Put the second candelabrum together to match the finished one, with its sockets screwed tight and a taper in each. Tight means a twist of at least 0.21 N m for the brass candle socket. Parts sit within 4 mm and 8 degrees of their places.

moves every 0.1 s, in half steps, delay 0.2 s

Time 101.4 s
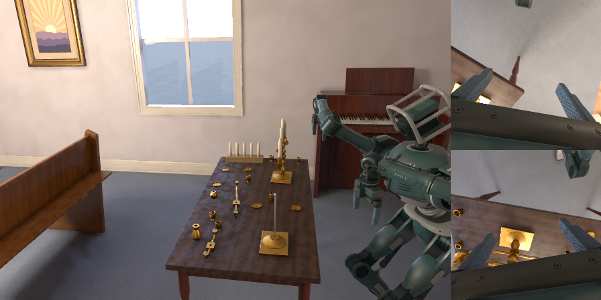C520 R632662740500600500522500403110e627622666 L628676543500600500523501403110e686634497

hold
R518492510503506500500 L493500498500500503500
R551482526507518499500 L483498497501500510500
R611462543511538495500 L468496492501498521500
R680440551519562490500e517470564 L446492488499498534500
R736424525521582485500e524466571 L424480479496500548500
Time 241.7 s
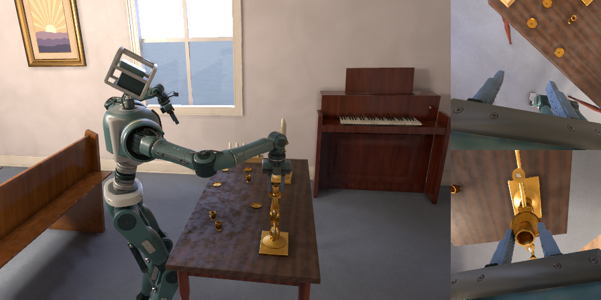C520 R549665579499600500598501521040e479623556 L423639767540591514534500406073e331613768

R500500500501392501500
R500498500500392500500
R500500500500404500500
R500500500501418501500
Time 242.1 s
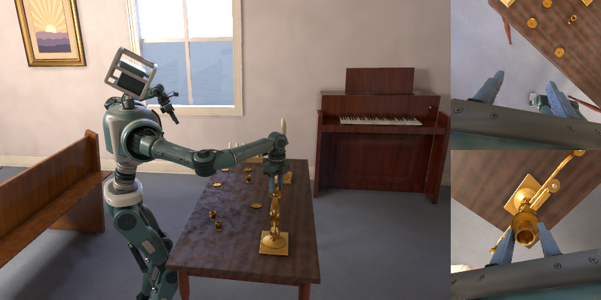C520 R549665579500600500551500586040e479622555 L423639767540591514534500406073e331613768

R500500500501430501500
R500500500500438500500
R500500500500462500500
hold
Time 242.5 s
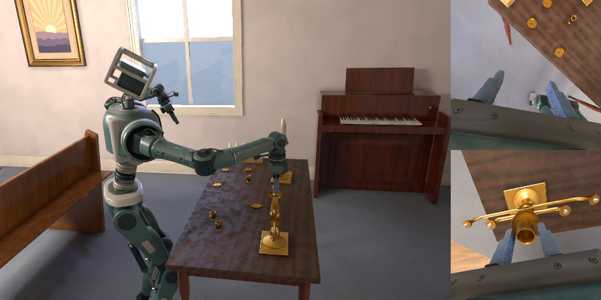C520 R549665579500600500498500600040e479621555 L423639767540591514534500406073e331613768

hold
R499500501500500500460
hold
R500500500
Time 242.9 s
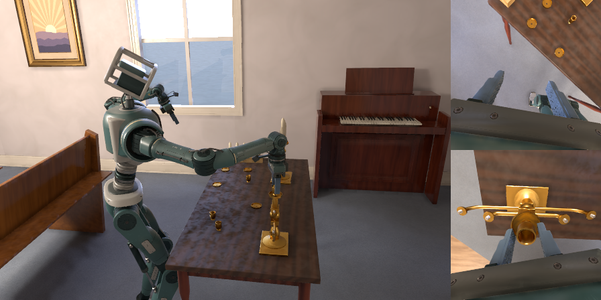C520 R549665579500600500492500600039e479621555 L423639767540591514534500406073e331613768

hold
hold
hold
R501500499500506500500
R501500499500528500500
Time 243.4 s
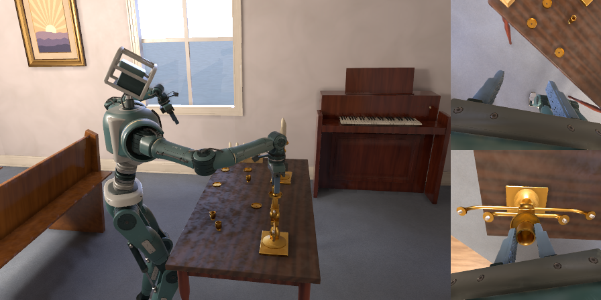C520 R549665579500600500492500600030e479621555 L423639767540591514534500406073e331613768

R501500499499554499500
R501500499499582499500
R501500499499602499500
R501500499499608499500
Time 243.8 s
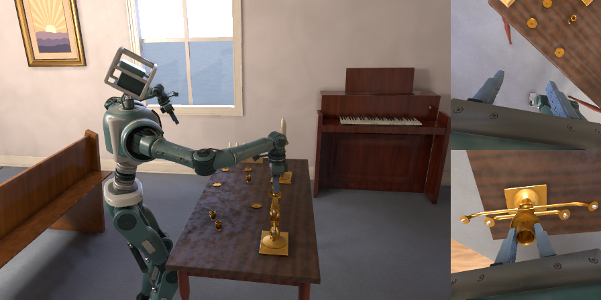C520 R549665579500600500520500598030e479622555 L423639767540591514534500406073e331613768

R501500499499610499500
R501500499496610499500
R503500500496610499500
R503500500497610500500
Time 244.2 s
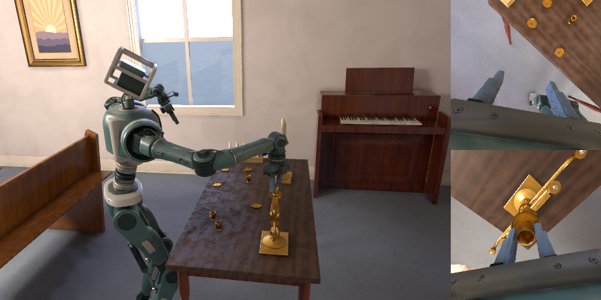C520 R549665579500600501585500552030e479622555 L423639767540591514534500406073e331613768

R503500500497610500500
R503500500497610500500e501512507
R503500500497610500500
R503500500499610499500
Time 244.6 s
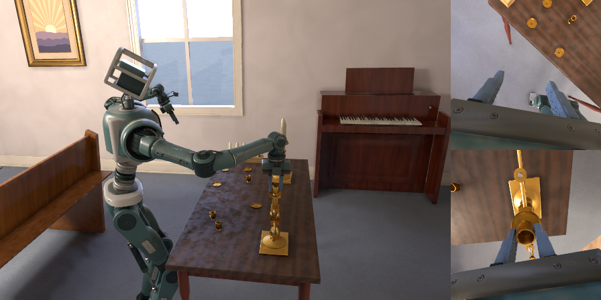C520 R549665579500600501596500472030e479624556 L423639767540591514534500406073e331613768

R503500500499610499500
R504500501499610499500
R504500501496610499500
R506500500496610499500
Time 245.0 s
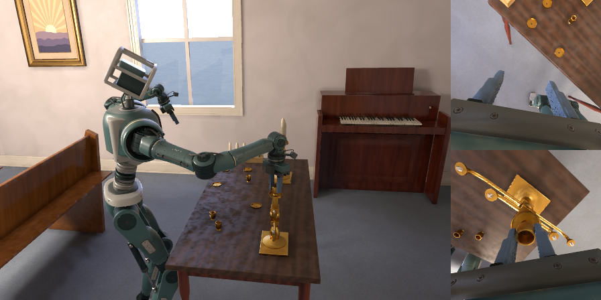C520 R548665579500600501534501406030e479626556 L423639767540591514534500406073e331613768

R504500499497610497500
R504500499497610497500
R504500499496610499500
R504500499496610499500
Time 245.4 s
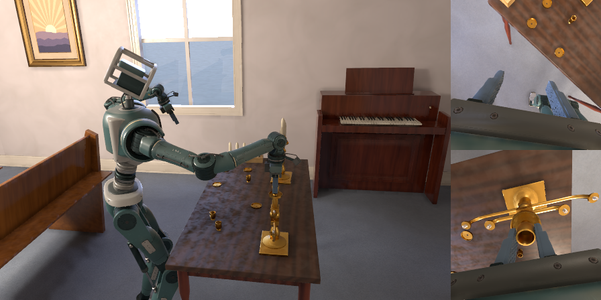C520 R548665579500600501464501407030e479627557 L423639767540591514534500406073e331613768

R504500499496610499500
R504500499496610499500
R503500497497610500500
R503500497497610500500
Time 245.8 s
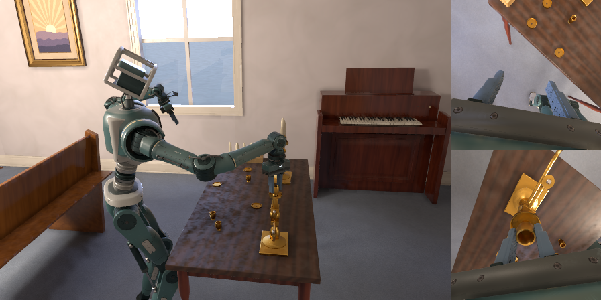C520 R549665579500600501403500474030e479628557 L423639767540591514534500406073e331613768

R503500497497608500500
R503500497497594500500
R503500497497582500500
R501500499497572500500
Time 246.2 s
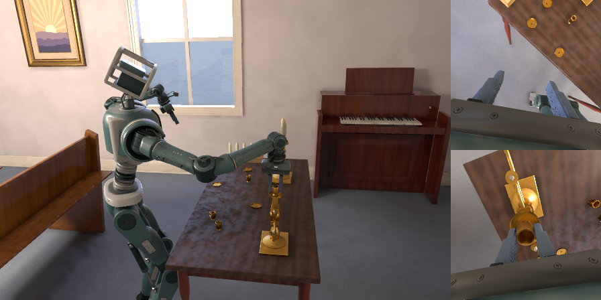C520 R549665579500600501410500543030e479630558 L423639767540591514534500406073e331613768

R501500499497562500500
R501500499497538500500
hold
hold
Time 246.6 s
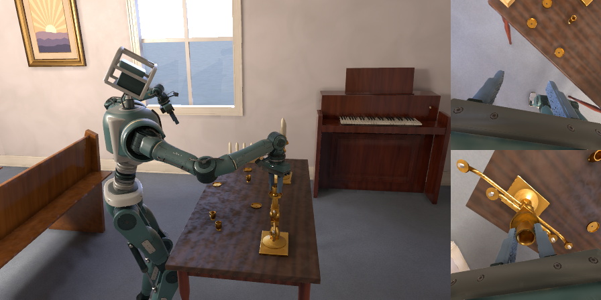C520 R549665579500600500441500581030e480631559 L423639767540591514534500406073e331613768

R501500499499500501510
hold
hold
R500500500500500500500
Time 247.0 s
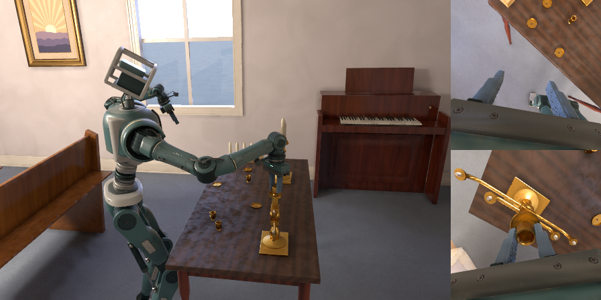C520 R549665579500600500443500582034e480630559 L423639767540591514534500406073e331613768

R499500501500496500500
R500500500500474500500
R500500500500446500500
R499500499500418500500
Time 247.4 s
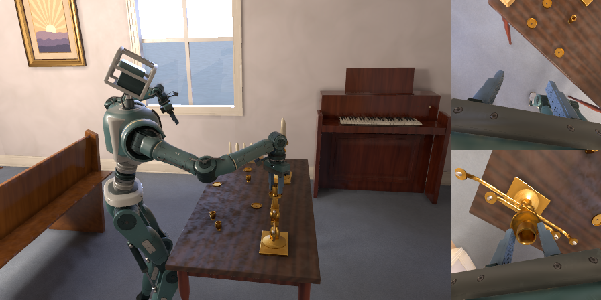C520 R549665579500600500440500580040e480630559 L423639767540591514534500406073e331613768

R500500500500400500500
R501500499501392501500
R500500500501392501500
R500500500501392501500
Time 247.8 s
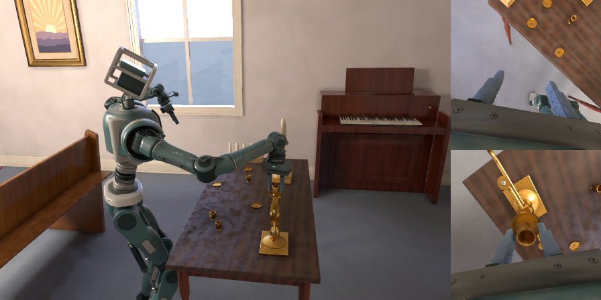C520 R549665579500600500401500517040e480629558 L423639767540591514534500406073e331613768

R500500500501390501500
R500500500500390500500
R500500500500392500500
R500500500501390501500
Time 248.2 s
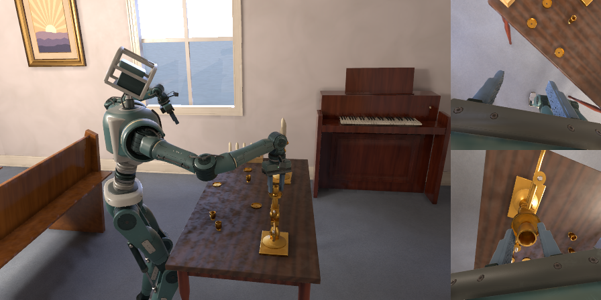C520 R549666579500600500421500439040e480627557 L423639767540591514534500406073e331613768

R500500500501390501500
R500500500501392501500
R500500500501392501500
R500500500503390500500
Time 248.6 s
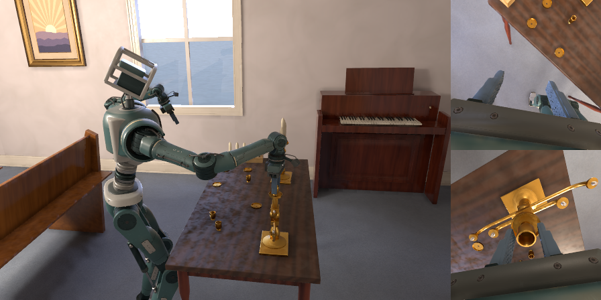C520 R549666579500600500492500400040e480625557 L423639767540591514534500406073e331613768

R500500500503390500500
R500498500500392500500
R500500500500392500500
R500500500501390501500
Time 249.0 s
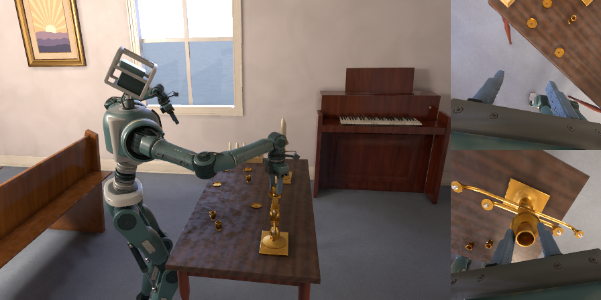C520 R549666579500600500560500420040e479624556 L423639767540591514534500406073e331613768

R500500500501390501500
R500500500501392501500
R500500500501390501500
R501500499500390500500
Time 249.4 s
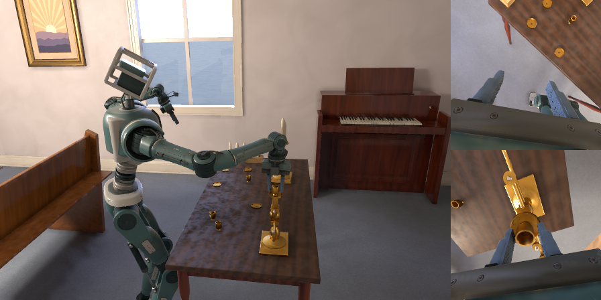C520 R549665579500600500600500491040e479623556 L423639767540591514534500406073e331613768

R500500500500396500500
R500500500501414501500
R500500500501434501500
R500500500500444500500
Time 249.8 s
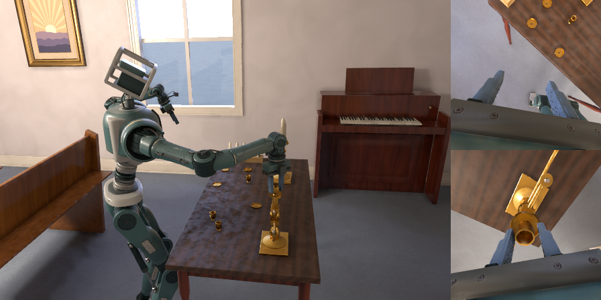C520 R549666579500600500576500565040e479622555 L423639767540591514534500406073e331613768

R500500500500448500500
R500500500500468500500
R500500500
hold
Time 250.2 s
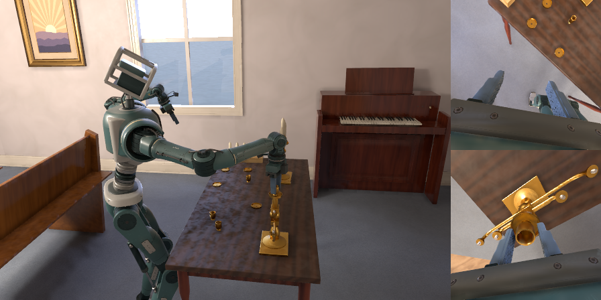C520 R549665579500600500544500590040e479622555 L423639767540591514534500406073e331613768

hold
R500500500500500500460
hold
hold
hold
